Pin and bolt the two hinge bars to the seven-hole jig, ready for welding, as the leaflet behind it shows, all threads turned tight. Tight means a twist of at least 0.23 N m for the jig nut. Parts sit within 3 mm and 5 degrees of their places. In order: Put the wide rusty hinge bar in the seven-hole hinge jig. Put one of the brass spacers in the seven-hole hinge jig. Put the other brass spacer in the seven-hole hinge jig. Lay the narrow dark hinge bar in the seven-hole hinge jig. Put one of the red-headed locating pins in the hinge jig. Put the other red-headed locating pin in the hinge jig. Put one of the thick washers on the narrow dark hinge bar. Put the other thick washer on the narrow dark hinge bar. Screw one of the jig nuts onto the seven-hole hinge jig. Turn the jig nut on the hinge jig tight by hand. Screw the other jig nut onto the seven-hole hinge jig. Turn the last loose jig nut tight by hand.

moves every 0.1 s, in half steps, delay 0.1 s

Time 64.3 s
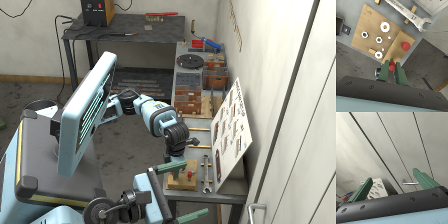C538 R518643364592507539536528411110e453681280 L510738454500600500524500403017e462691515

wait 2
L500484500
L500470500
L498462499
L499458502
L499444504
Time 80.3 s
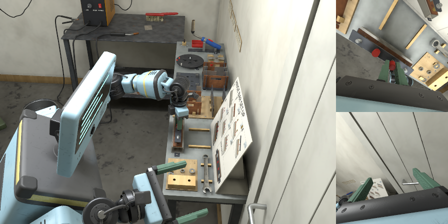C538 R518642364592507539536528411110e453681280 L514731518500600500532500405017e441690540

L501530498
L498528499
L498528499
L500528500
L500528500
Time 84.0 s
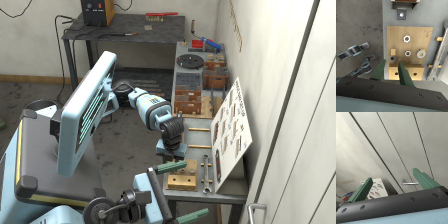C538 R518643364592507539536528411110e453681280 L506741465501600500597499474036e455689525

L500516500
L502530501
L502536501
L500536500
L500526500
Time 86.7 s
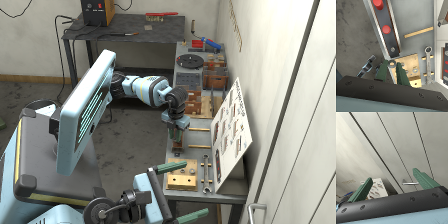C538 R518643364592507539536528411110e453681279 L511728502500600499581499441024e443686538

L512488601501528498500
L512488601500528500500
L514488603500530500500
L512490601503530500500
L512494596501530498500
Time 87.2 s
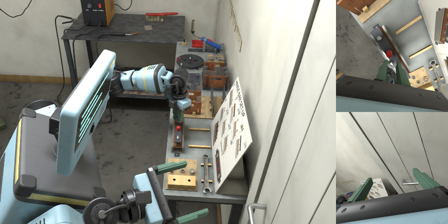C538 R518643364592507539536528411110e453681279 L514725531500600499562500421024e439687541

L510500583501528498500
L506514553501522498500
L504524522503514500500
L503520505502508501500
hold
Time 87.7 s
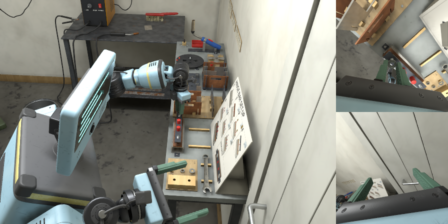C538 R518643364592507539536528411110e453681279 L516729543499600500547500412024e440688541

L500500500
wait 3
L498502499
L498506499
L498510499498498499500
L500510500
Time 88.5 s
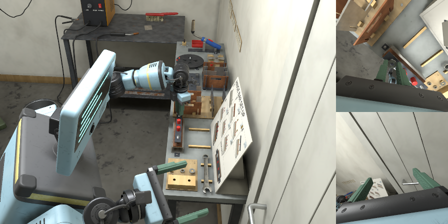C538 R518643364592507539536528411110e453681279 L515730543500600500547500412024e439689541

L500510500500500500500
L500512500
L500512500
L500512500
L500512500
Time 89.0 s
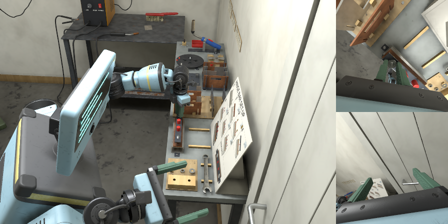C538 R518643364592507539536528411110e453681279 L515733543500600500547500412024e439691542

L500510500
hold
hold
L500502500500500500511
hold
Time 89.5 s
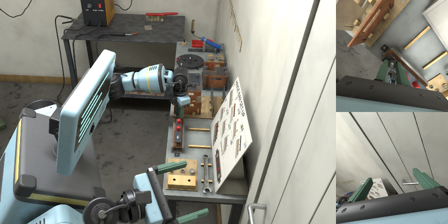C538 R518643364592507539536528411110e453681279 L515734543500600500547500412031e439691542

L500500500
hold
L500492500
L500476500
L502460491501500498500
L505454470502500494500
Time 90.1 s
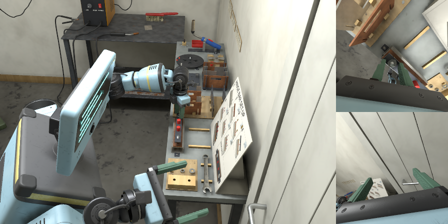C538 R518643364592507539536528411110e453681279 L515731543500600500547500412035e439689541

L509462444504500493500
L515480422506500490500
L518496407509500487500
L516502403508500485500
L516500403506498487500
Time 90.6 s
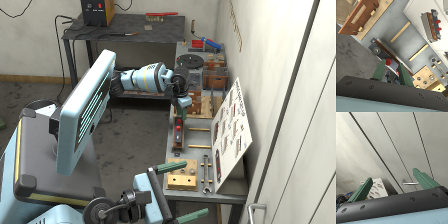C538 R518643364592507539536528411110e453681279 L519724524510599506547500412035e440687540

L518500404506498487500
L519500402508500485500e525488474
L519500402508500485500
L516498403508500485500
L516498403508500485500
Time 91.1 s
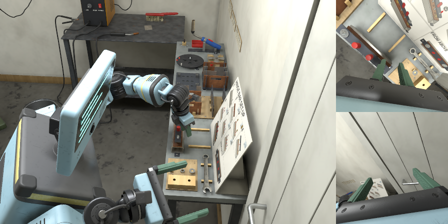C538 R518643364592507539536528411110e453681279 L524724497524596513548500412035e448684532

L518504404508500485500
L518514410508500485500
L515528422508500485500
L512542444509500487500
L509552465508498488500
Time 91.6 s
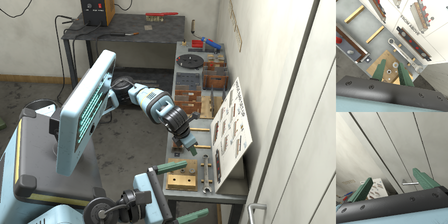C538 R518643364592507539536528411110e453681279 L528728473537591520548500412035e458685520

L506558484505498488500
L504558495504500490500e503522503
L503544500504500493500
L500524500
L500508500501500498500
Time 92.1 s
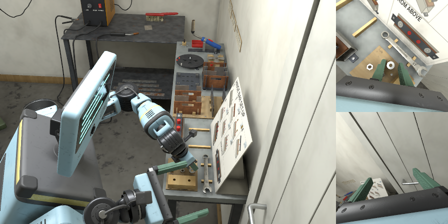C538 R518643364592507539536528411110e453681280 L529742469545586525549500413035e460690519

hold
hold
L499514502
L499528502
L500528500
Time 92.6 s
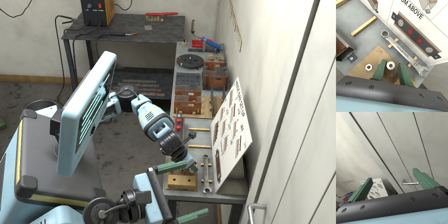C538 R518643364592507539536528411110e453681280 L529745470545586525549500413035e460692519

L500518500
L500510500
hold
hold
L500500500499500502466
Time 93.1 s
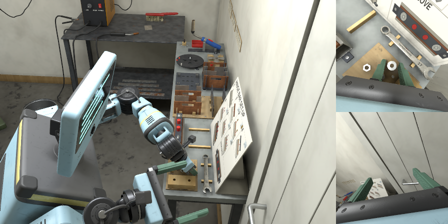C538 R518643364592507539536528411110e453681280 L529748470545586525549500413035e460694519

hold
hold
hold
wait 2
L500480500
L499460504500502500500
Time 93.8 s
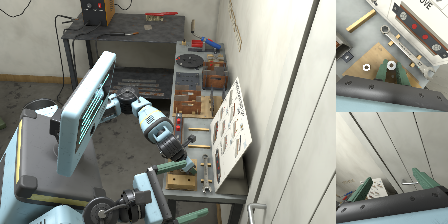C538 R518643364592507539536528411110e453681280 L529748470544586524549500413024e460693519

L489448525498506499500
L478448550500510500500
L471450570500514500500
L466456582500516500500e431478573
L463458587500518500500
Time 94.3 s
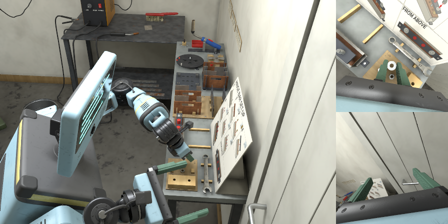C538 R518643364592507539536528411110e453681280 L524734482547586520541499409024e448687533

L463458587500518500500
L467464583500518500500
L471474573502516501500
L480498547500514500500
L492518522500510500500
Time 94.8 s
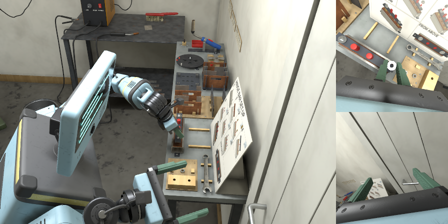C538 R518643364592507539536528411110e453681280 L515725504549586513525500403024e429687548

L499518507
hold
L500502500
hold
hold
L500504500
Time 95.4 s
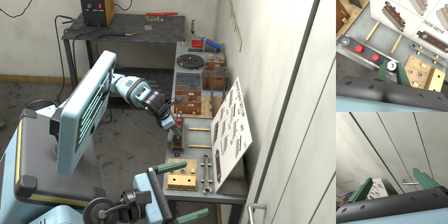C538 R518643364592507539536528411110e453681280 L515728505550586511522500402024e428689549

L498508499
L498510499
L500510500
L500512500
L500512500
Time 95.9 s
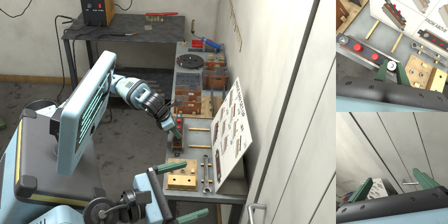C538 R518643364592507539536528411110e453681280 L514731505550586511522500402024e428690549

L500512500
L500512500
L500508500e500494497
L500504500e503494497
hold
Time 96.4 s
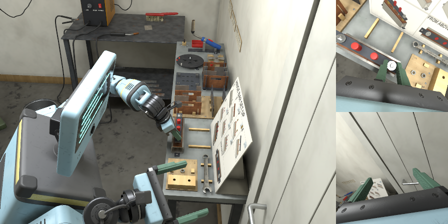C538 R518643364592507539536528411110e453681280 L514733505550586511522500403024e428690549

hold
L500502500
L500500500500500500510
hold
hold
hold
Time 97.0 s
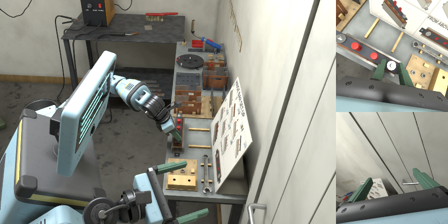C538 R518643364592507539536528411110e453681280 L514733505550586511522500403034e428690549

L500496500
L499490502
L501464498500500500493
L499458492499496504500
L502468483496492507500
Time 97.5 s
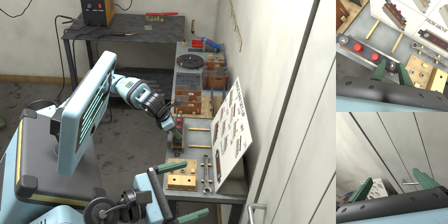C538 R518643364592507539536528411110e453681280 L514728505549586512523500403027e429687548

L505498467492486515500
L507522453489480522500
L506534447488476526500
L506534447488474526500e558500455
L505534446486474525500e554502454
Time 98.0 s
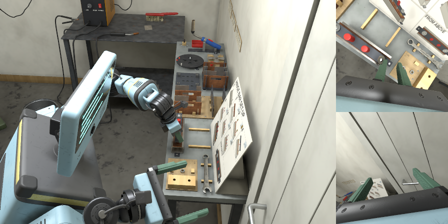C538 R518643364592507539536528411110e453681280 L516730494531595510539497408027e442686538

L506534447486476525500
L506538454488476526500
L503540460487476524500
L500542476490480520500
L498534490491484516500
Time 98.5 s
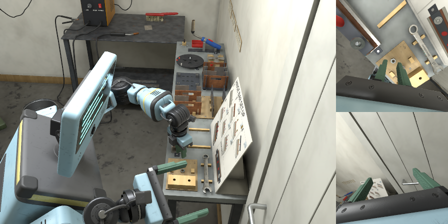C538 R518643364592507539536528411110e453681280 L517741481506600503560499420027e453691528

L498520496495490509500
hold
hold
hold
L502514501
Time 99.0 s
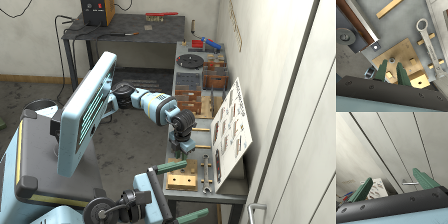C538 R518643364592507539536528411110e453681280 L516744480500600500565500424027e454693527

L502528501
L499530502
L500522500
L500512500
hold
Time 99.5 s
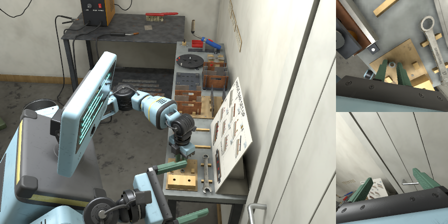C538 R518643364592507539536528411110e453681280 L516750481500600500565500424027e454696527

hold
L500500500498498499473
hold
L500500500500500500500
hold
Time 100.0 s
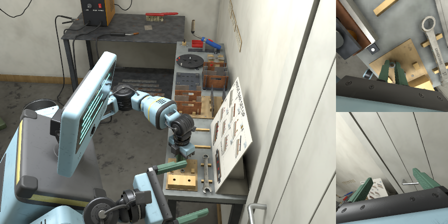C538 R518643364592507539536528411110e453681280 L516751481501600500565500424016e454696528

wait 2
L500478500
L500454500
L500428500
L500412503
L500410518500494500500
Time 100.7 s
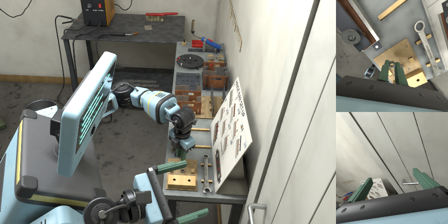C538 R518643364592507539536528411110e453681280 L517736481501600500565499424016e454689527

L498420538500484500500
L499446565500466500500e476466519
L500472588500448500500e468484530
L500490601500440500500e467498535
L497500606502438501500e468504533
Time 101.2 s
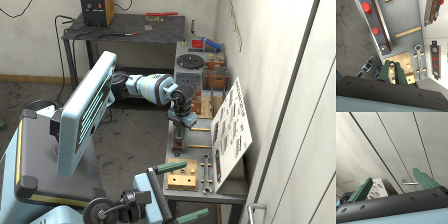C538 R518643364592507539536528411110e453681280 L516723500501600500588499453016e447683533

L499500608502438501500e471498527
L499500608500440500500
L499500608500440500500
L497502606500440500500
L500504601503442500500
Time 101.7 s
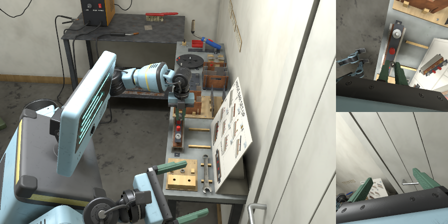C538 R518643364592507539536528411110e453681280 L516723530500600500600500510016e440683539

L499510589503446500500
L498520557500458500500
L499528526500470500500
L501520508500484500500
hold
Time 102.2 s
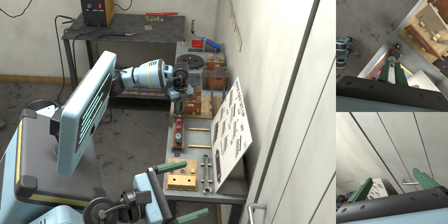C538 R518643364592507539536528411110e453681280 L516728544500600501590500544016e439686541

hold
L500500497
hold
L498506499
L498510499
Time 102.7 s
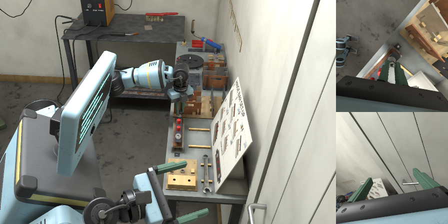C538 R518643364592507539536528411110e453681280 L516729543500600501590500544016e439686541

L498512499
L500512500
L500510500
L500510500
hold
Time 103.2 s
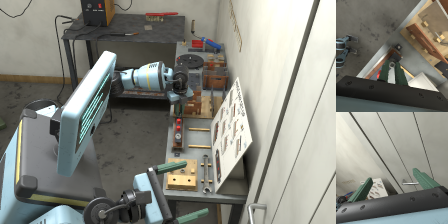C538 R518643364592507539536528411110e453681280 L516732543500600501590499543016e438688542

hold
L500502500502546501500
L500504500502592501500
L500504500500608500500
L500504500500610500500
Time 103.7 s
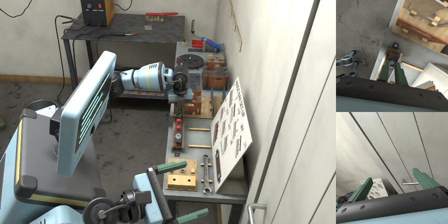C538 R518643364592507539536528411110e453681280 L515732543500600501600500491016e439688542

L500504500502610501500
L500504500500610500500e498496499
L501504498500608500500
L501504498500608500500
L501504498500610500500
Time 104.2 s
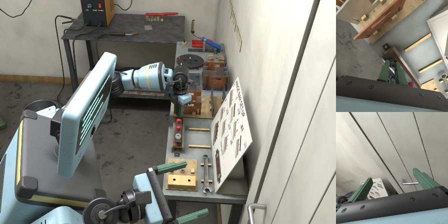C538 R518643364592507539536528411110e453681280 L515732543500600501544501410016e439688542

L501504498501610498500
L501504498500610500500
L501504498500610500500
L501504498500610500500
L501504498500610500500
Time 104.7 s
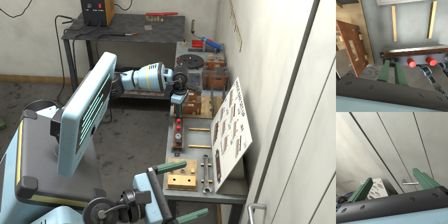C538 R518643364592507539536528411110e453681280 L515732543500600501445501416016e439690542

L501504498500610500500e500498500
L501504498500610500500
L500504497500610500500
L500504497500608500500
L500504497500608500500
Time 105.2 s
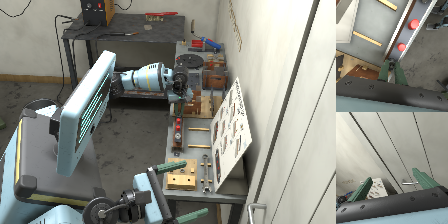C538 R518643364592507539536528411110e453681280 L515732544500600501400500504016e439690542

L500504497500610500500
L500504497500610500500
L500504497500608500500
L500504497500608500500e499496502
L500504497500602500500
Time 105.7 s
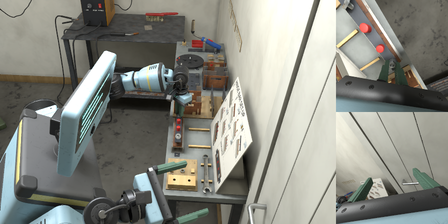C538 R518643364592507539536528411110e453681280 L516732543500600501452499588016e439690542

L500504497500564500500
L498504499500522500500
hold
hold
L500500500500500500500
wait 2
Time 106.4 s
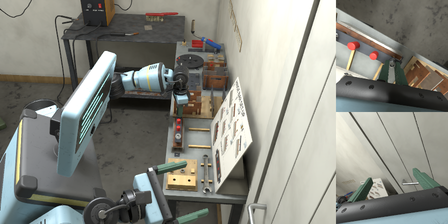C538 R518643364592507539536528411110e453681280 L516732543500600501479499598016e439690542

hold
L500500500500500500510
L500500500500500500509
hold
hold
L500500500500482500500
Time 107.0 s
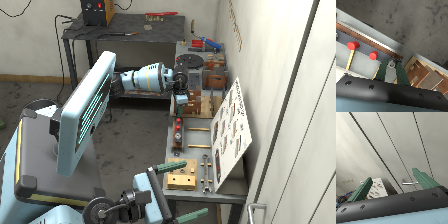C538 R518643364592507539536528411110e453681280 L516732543500600501479499598025e439690542

L498502499500442500500
L498502499500408500500
L498502499500396500500
L500500500500394500500
L500500500500394500500
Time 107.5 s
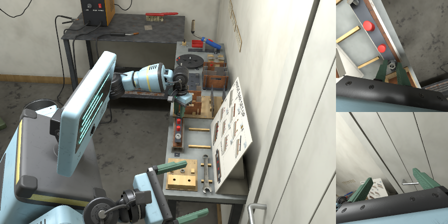C538 R518643364592507539536528411110e453681280 L515733543500600501416499554025e439690542

L500500500500394500500
L500500500500394500500
L500500500500394500500e497494503
L500500500500394500500
L500500500501392498500
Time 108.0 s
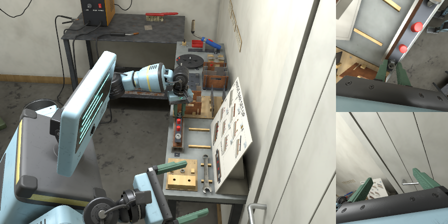C538 R518643364592507539536528411110e453681280 L515732543500600501410500457025e439690542

L500502500500394500500
L500500500498394499500
L500500500498394499500
L500500500500394500500
Re500500500 L500500500500394500500e498492499
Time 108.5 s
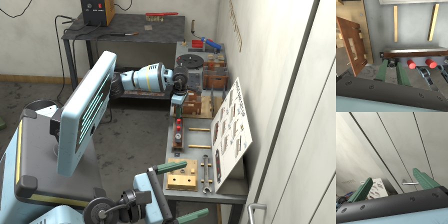C538 R518643364592507539536528411110e453681280 L515733543500600501488501401025e439690542

L500500500500394500500
L500500500500394500500
L500500500500394500500
L500500500500394500500
L500500500500394500500
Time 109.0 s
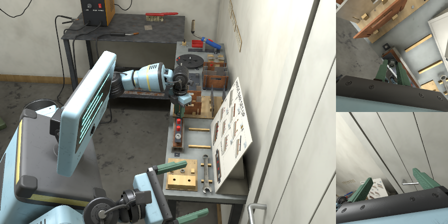C538 R518643364592507539536528411110e453681280 L515732543500600501577501437025e439689542

L500500500500394500500
L500500500500394500500
L500500500498394499500e497492500
L500500500498392499500
L500500500500392500500
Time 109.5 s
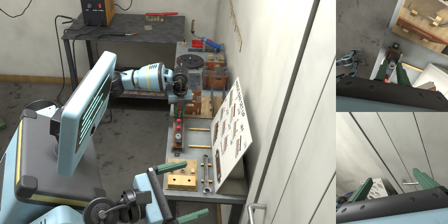C538 R518643364592507539536528411110e453681280 L515732543500600501595499532025e438688542

L500500500500410500500
L500500500500452500500
hold
hold
L500500500500500500475
